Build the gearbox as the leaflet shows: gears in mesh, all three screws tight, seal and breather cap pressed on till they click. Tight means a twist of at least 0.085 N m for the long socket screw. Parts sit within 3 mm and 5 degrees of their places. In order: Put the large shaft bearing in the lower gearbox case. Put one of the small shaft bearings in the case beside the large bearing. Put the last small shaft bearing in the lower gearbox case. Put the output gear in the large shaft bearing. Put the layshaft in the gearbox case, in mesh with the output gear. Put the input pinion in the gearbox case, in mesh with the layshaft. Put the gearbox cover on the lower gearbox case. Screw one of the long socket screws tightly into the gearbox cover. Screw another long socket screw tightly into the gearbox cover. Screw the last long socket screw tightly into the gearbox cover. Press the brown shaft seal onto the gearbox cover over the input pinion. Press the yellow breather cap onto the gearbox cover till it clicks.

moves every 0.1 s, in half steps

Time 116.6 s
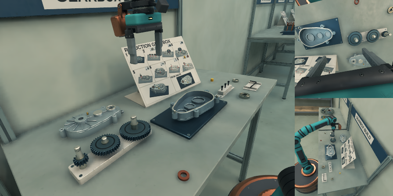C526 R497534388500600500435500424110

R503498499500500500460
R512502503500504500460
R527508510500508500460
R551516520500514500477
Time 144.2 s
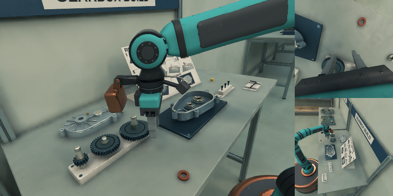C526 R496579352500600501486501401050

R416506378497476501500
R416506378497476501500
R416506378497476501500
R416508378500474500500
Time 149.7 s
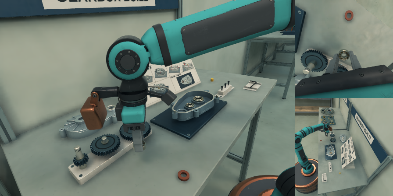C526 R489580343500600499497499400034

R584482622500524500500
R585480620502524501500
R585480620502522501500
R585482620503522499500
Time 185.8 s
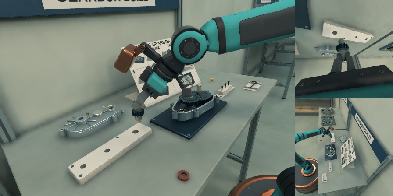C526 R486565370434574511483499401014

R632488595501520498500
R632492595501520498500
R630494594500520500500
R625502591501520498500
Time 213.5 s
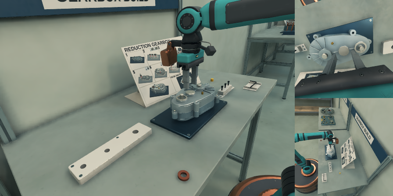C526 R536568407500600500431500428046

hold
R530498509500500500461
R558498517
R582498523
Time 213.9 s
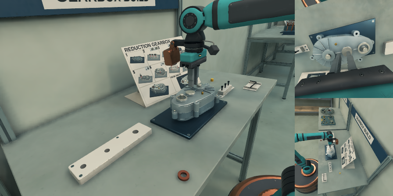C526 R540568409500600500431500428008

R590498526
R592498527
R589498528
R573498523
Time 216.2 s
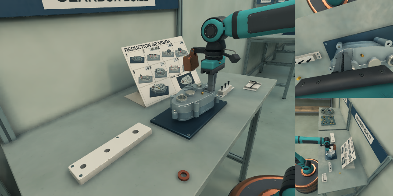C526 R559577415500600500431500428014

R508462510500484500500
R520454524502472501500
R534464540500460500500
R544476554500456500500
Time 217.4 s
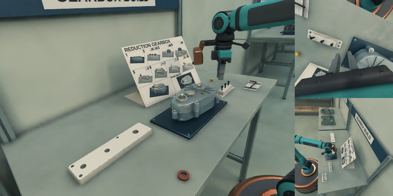C526 R577574438499600500486500401024

R539526551500454500500
R534528543501454498500
R526530530501454498500
R519530522501456498500
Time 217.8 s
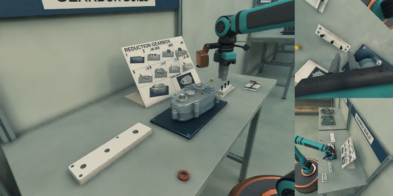C526 R582578445499600500508500400024

R511528512500464500500
R506522506500474500500
R503516502502484501500
hold
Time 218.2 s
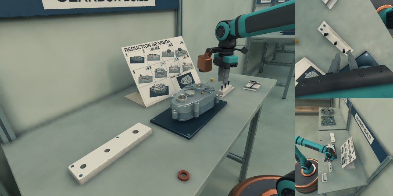C526 R584583448500600500527500404024

R501504498
R501502498500500500500
hold
R501500498
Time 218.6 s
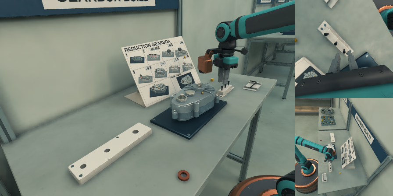C526 R584583448499600500529500404024

hold
hold
R502510497
R503520495
R503526495
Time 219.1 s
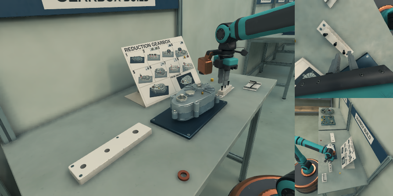C526 R584585448499600500529500404024

R502522497
R501516498
R500510500
hold
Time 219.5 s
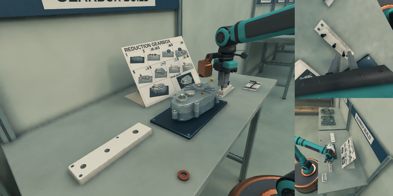C526 R584588447499600500529500404024

hold
hold
hold
R501498498500500500476
hold
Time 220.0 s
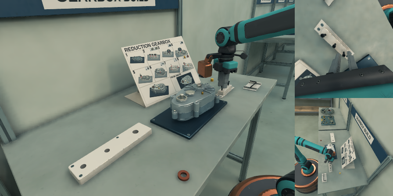C526 R584589447499600500529500404011

hold
hold
R501488498
R501470498
R496448495500494500500
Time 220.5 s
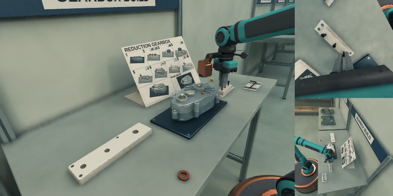C526 R584587447500600500529500404008

R489432491500484500500
R476424482500472500500
R460428473500462500500
R449434465500456500500
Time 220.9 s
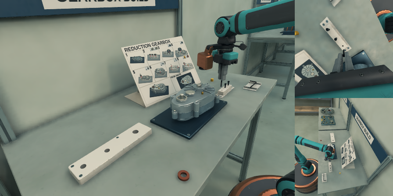C526 R581577445500600500539500408008

R439442462500454500500
R436448459500452500500
R436452459500452500500
R439458462500452500500
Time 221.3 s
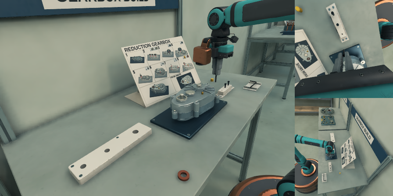C526 R572568440500600501561500421008

R444466465499452502500
R451476469499452502500
R458488473499452502500
R471500479500458500500
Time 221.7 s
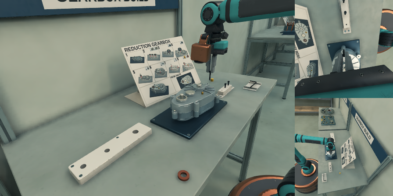C526 R563564435500600500580500440008

R481508486500466500500
R493512493500478500500
R498510496
hold
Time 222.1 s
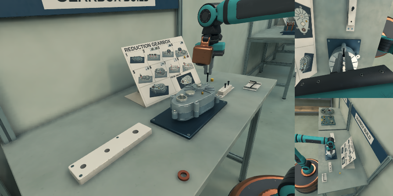C526 R561566433500600500588500452008

R501502498
R501500498
R501500498
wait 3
R501502498
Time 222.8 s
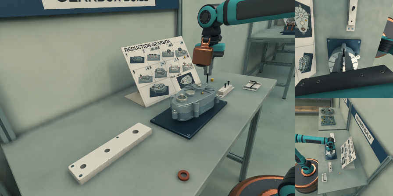C526 R561567433500600500588500453008

R500504500
R500510500
R500510500
R501508498
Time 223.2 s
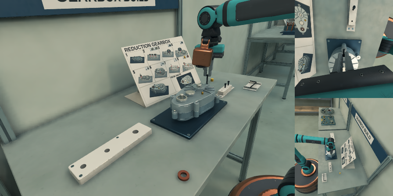C526 R561568433500600500588500453008

hold
hold
hold
R501512498
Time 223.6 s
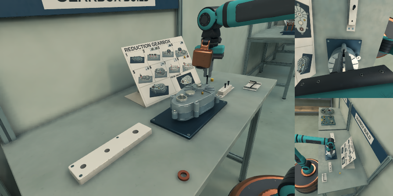C526 R561569433500600500588500453008

R501524498
R501534498
R503536499
R503530499
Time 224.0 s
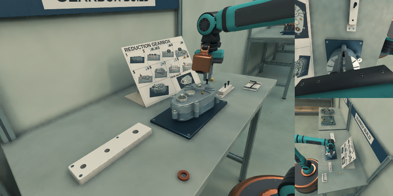C526 R561574433500600500588500453008

R501522498
R501514498
hold
hold
hold
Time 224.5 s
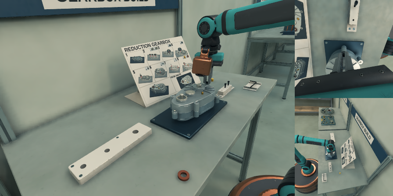C526 R561576433500600500588500453008

R501500498500542500500
R501500498499584502500
R501500498499622502500
R501500498499636502500
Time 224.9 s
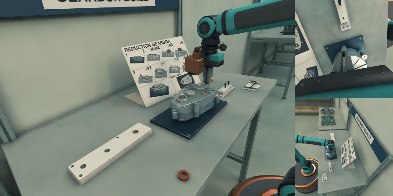C526 R561576434500600500561500421008

R501500498500642500500
R501500498500644500500
R501500498500644500500
R501500498500644500500
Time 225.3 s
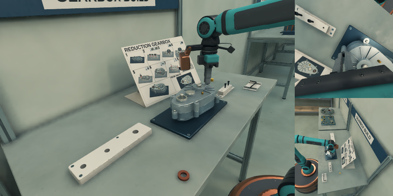C526 R561576434500600500489500401008

R501500498500642500500
R499500497500644500500
R499500497500644500500
R499500497500644500500
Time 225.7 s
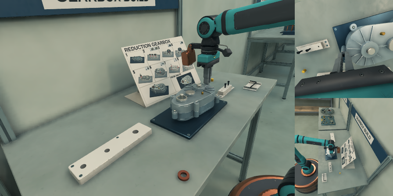C526 R561576434500600500423500436008

R499500497500644500500
R499500497500642500500
R499500497500644500500
R499500497500644500500
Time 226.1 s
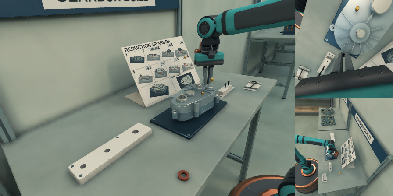C526 R561576434500600500400500507008

R499500497500644500500
R499500497500644500500
R499500497500642500500
R499500497500642500500
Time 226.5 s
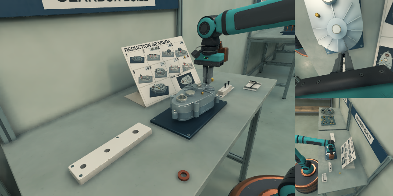C526 R561576434500600500433500574008

R499500497500642500500
R499500497499644502500
R499500497499644502500
R499500497499638502500
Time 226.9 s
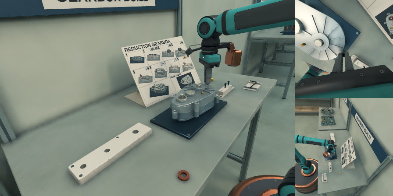C526 R561576434500600500503500600008

R499500497500602500500
hold
hold
hold
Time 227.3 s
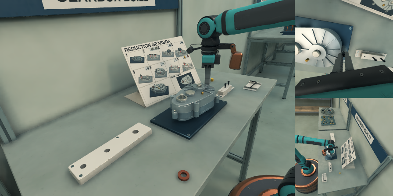C526 R561576434500600500537500593008

hold
hold
R501498498
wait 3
R501498498500500500515
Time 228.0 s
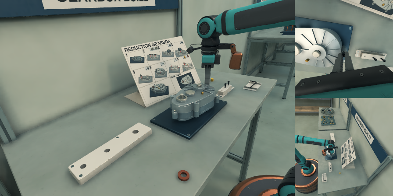C526 R561576434500600500537500593008

R501498498500500500507
hold
hold
R501498498500498500500
R501498498499464502500
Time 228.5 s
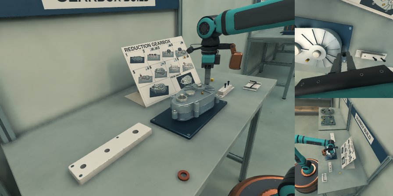C526 R561576433500600500537500593015

R499500497499420502500
R499500497502382501500
R499500497502362501500
R501498498502354501500
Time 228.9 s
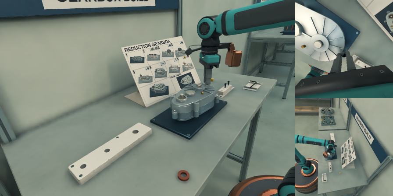C526 R561576433500600500498500600015

R501498498500352500500
R500498500500350500500
R501498498500350500500
R501498498502350501500
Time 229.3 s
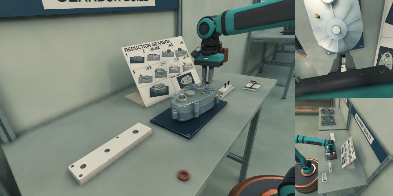C526 R560577433500600500420500560015

R501498498502350501500
R501498498502350501500
R501498498502350501500
R503498499500352500500
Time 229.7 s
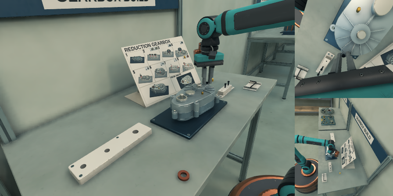C526 R560577433500600500401500484015

R503498499500352500500
R503498499500352500500
R501498498500350500500
R501498498500350500500
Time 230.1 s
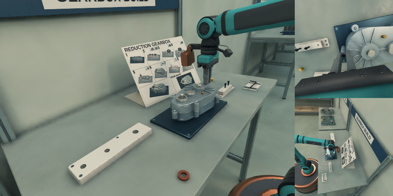C526 R561577433500600500443500418015

R501498498500350500500
R501498498500352500500
R501498498500352500500
R501498498500350500500
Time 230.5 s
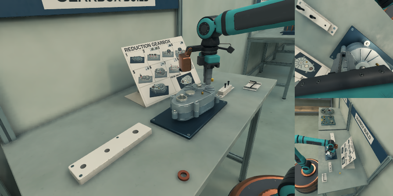C526 R561577433500600500510500400015

R501498498500350500500
R500498500500350500500
R502498501500352500500
R502498501500352500500
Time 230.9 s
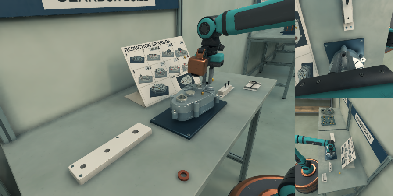C526 R560577433500600501584501446015

R501498498498354499500
R501498498498386499500
R501498498500430500500
hold
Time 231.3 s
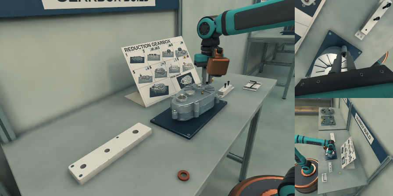C526 R561577433500600500600500506015

hold
hold
hold
R501498498500500500485
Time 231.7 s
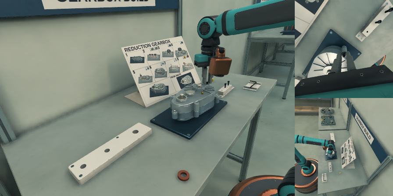C526 R561577433499600500599501514015

hold
hold
hold
R499498497500504500500
R499498497500536500500
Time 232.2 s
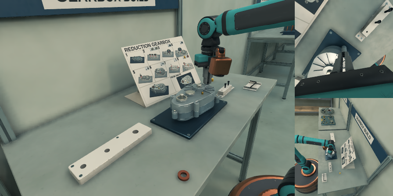C526 R561577433500600500599500513009

R499498497500580500500
R499498497500618500500
R499498497500640500500
R499498497499648502500
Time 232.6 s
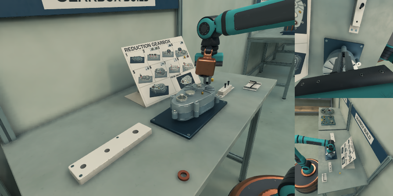C526 R561577433500600500593500465009

R501498498499650502500
R501498498499650502500
R501498498500650500500
R499498497502650501500
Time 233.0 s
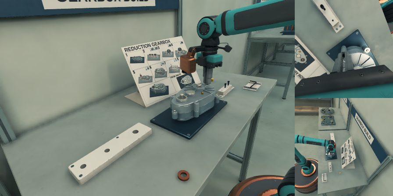C526 R561577434500600500529500404009

R499498497502650501500
R499498497502650501500
R499498497500648500500
R499498497500648500500
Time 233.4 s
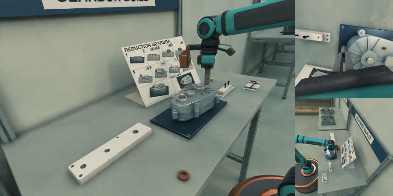C526 R561577434500600500451500413009

R499498497500648500500
R499498497502650501500
R499498497502650501500
R499498497500650500500
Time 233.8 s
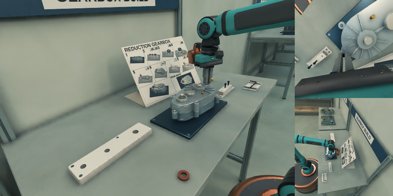C526 R561577434500600500406500465009

R499498497500650500500
R499498497500650500500
R499498497500648500500
R499498497500648500500
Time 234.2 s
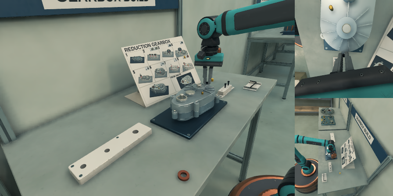C526 R561577434500600500415500552009

R499496497500648500500
R499496497499650502500
R499498497499650502500
R499496497499650502500
